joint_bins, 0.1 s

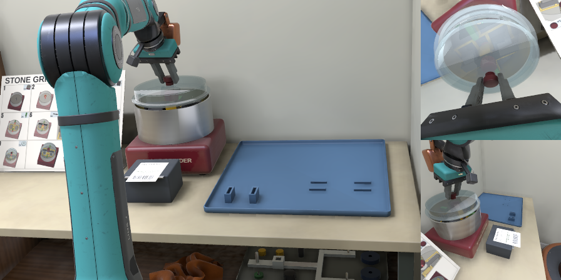R joints 12 8 88 -12 59 26, 812 -204 1010, 38 -26 -89, 57 82 0, 31. Camera -727 -94 1369, 93 -13 -34, -17 -98 -11

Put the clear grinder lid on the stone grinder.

128 128 129 128 127 128 1
